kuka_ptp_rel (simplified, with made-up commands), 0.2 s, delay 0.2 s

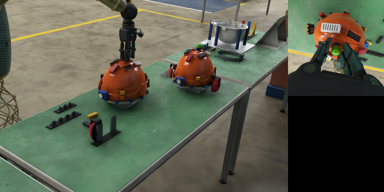R joints 136 1 13 80 -12 -58 53, 871 -114 263, 0 0 -100, -61 -80 0, 37. Torso joints 586. Base. Camera 950 -1878 875, 1 90 -43, 100 1 5

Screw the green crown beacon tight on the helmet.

PTP_REL {A1 -1.36, A2 3.52, A3 5.26, A4 0.11, A5 -7.07, A6 -1.66, A7 -19.19}
